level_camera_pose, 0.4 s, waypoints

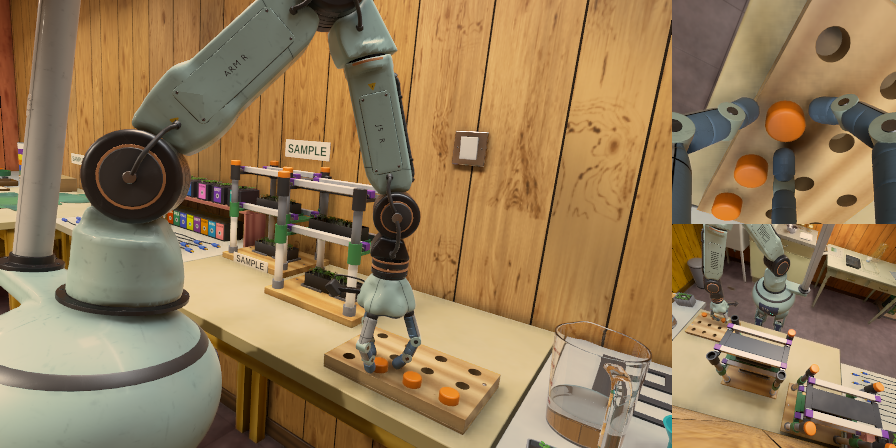R 102 354 652, 0 100 0, 62 0 78, 41, tips 0 -29 146, 25 14 146, -25 14 146. Base. Camera 401, 1 19 98, 100 -8 0
R526588413500600500562500578041t500500500i500500500m500500500 B500500500

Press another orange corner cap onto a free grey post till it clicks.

R526589413500600500562500578028t500508500i493497500m505497501
